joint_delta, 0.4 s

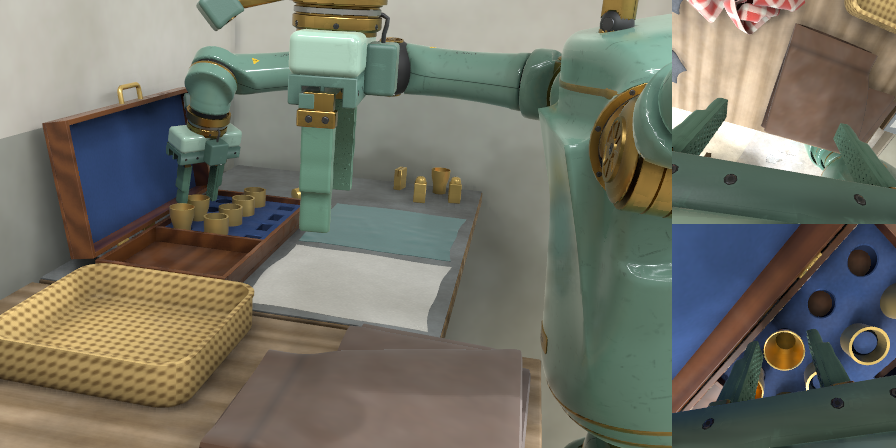R joints 107 25 -97 56 -129 98 -137, 708 -260 62, 18 -17 -97, -65 -76 1, 47. L joints 20 129 7 115 162 -101 55, 397 386 259, 0 0 -100, 0 -100 0, 110. Torso joints 202. Base. Camera 317 954 411, 12 -95 -29, -99 -14 5

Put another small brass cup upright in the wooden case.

R541565519563528541528503 L499500501500500500500500 B500500500
